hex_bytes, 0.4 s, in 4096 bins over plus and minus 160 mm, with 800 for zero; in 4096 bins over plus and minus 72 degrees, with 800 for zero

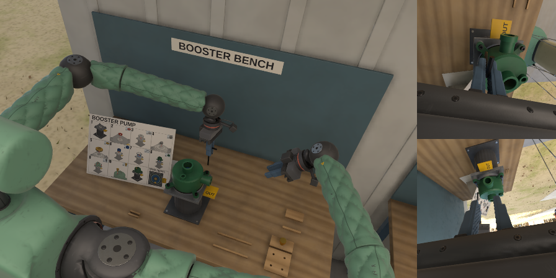R 252 876 740, -66 71 25, -35 0 -94, 24. L 41 947 895, -2 98 -19, -47 -18 -87, 6. Base. Camera 1997, 3 70 71, 100 -4 0

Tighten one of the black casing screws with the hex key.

7FD800806800800800C8A7D97B79547EE7C8783FF1800800800
